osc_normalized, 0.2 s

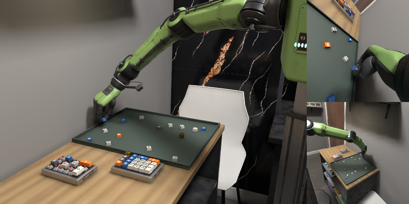R 257 -731 52, 0 -34 -94, 99 9 -4, 4, tips 15 33 125, 16 59 126, 6 44 69, -10 41 61. Base. Camera 830 326 500, -59 -75 -31, -79 62 1

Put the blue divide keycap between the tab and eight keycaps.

[0.214, 0.113, 0.099, 0.039, -0.032, 0.111, 0.99, 0.000, 0.000, 0.000, 0.000, 0.000, 0.000, 0.000, 0.000, 0.000, 0.000, 0.000, 0.000, 0.000, 0.000, 0.000]
